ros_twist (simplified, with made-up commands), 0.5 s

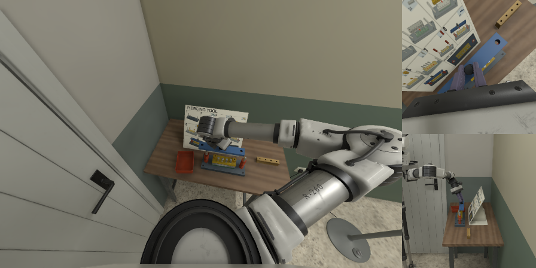R 646 -101 182, 35 -35 -87, -71 -71 0, 20. Base. Head 0 49. Camera 249 0 707, 66 0 -75, 0 -100 0

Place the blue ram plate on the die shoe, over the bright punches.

twist: {linear: {x: -0.029, y: -0.035, z: -0.017}, angular: {x: -0.01, y: 0.01, z: -0.01}}
gripper: {position: 0.000}
cmd_vel: {linear: {x: 0.000, y: 0.000}, angular: {z: 0.000}}
head: {pan: 0.00, tilt: 0.00}
